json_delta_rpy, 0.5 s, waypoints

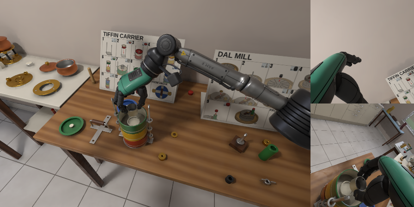R 440 76 185, 2 9 -100, -28 96 8, 29, tips 15 23 124, 24 68 125, 7 68 126, -10 43 56, -22 42 51. L 577 296 527, 56 -10 -82, -81 15 -57, 96, tips 15 19 119, 21 -109 123, 4 -113 122, -12 -113 118, -28 -111 97. Base. Head 0 42. Camera 112 0 541, 70 0 -72, 0 -100 0

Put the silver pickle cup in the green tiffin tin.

{"right": {"position": {"x": -0.5, "y": 1.9, "z": -33.8}, "rotation": {"roll": 0.0, "pitch": 0.0, "yaw": -0.1}, "grip": 0.16, "thumb": {"thumb_x": 1.0, "thumb_y": 10.0, "thumb_z": -2.0}, "index": {"index_x": -1.1, "index_y": -3.5, "index_z": -0.7}, "middle": {"middle_x": -0.3, "middle_y": -4.5, "middle_z": -2.1}, "ring": {"ring_x": 0.4, "ring_y": -1.3, "ring_z": 1.0}, "little": {"little_x": 0.4, "little_y": 0.0, "little_z": 0.1}}, "left": {"position": {"x": 0.0, "y": 0.3, "z": -0.1}, "rotation": {"roll": 0.0, "pitch": -0.4, "yaw": 0.0}, "thumb": {"thumb_x": 0.0, "thumb_y": 0.1, "thumb_z": 0.0}, "index": {"index_x": 0.5, "index_y": -3.6, "index_z": -2.2}, "middle": {"middle_x": 0.1, "middle_y": -0.2, "middle_z": 0.0}, "little": {"little_x": 0.1, "little_y": -0.1, "little_z": -0.1}}, "base": {"forward": 0.2, "left": 0.1, "turn_left": 0.0}}
